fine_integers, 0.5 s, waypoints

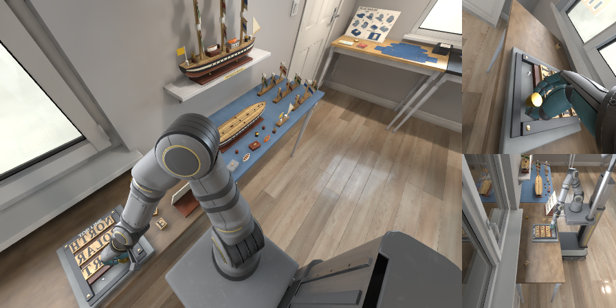R 323 251 49, -1 -1 -100, 58 81 -1, 33, tips 13 17 104, 20 62 105, 5 62 105. Base. Head -48 50. Camera -9 101 695, 43 -49 -76, -75 -67 0
32300,25084,4941,-9557,-29868,207,3256,1265,1655,10448,1966,6159,10493,549,6182,10518,0,0,0,-8431,8646

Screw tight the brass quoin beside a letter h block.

32544,25214,5151,4874,-30979,-2,3256,1275,1634,10449,1963,6165,10490,545,6146,10514,-7,3,0,-8419,8643
